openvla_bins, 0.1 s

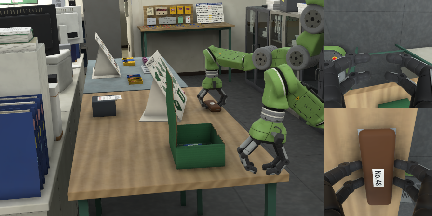R 245 -8 2292, 3 97 26, 99 -7 14, 51, tips 18 -33 137, 18 34 138, -18 34 138, -18 -33 138. L 261 173 1267, -17 96 23, -98 -15 -12, 24, tips 19 20 131, 18 -20 131, -18 -20 131, -18 20 131. Base. Camera 605, -4 -97 -26

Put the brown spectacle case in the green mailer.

128 128 128 128 128 128 68 128 129 128 128 128 128 128 128 128 128 128 128 128 128 128 128 128 128 48 128 128 128 128 128 128 128 128 128 128 128 128 128 128 128
